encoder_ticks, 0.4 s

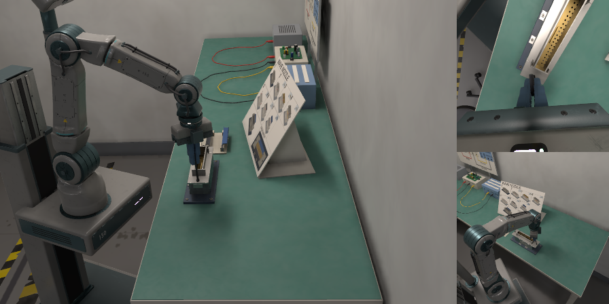R joints -5 2 12 115 -1 62 -127, 425 107 138, 0 0 -100, 59 81 0, 5. Torso joints 362. Base. Camera 1124 -1031 909, -40 77 -49, 90 43 -5
1992,2075,2183,3360,2040,2759,604,5,362,0,0,2048

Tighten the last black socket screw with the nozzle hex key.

1981,2082,2176,3352,2039,2757,907,0,362,0,0,2048
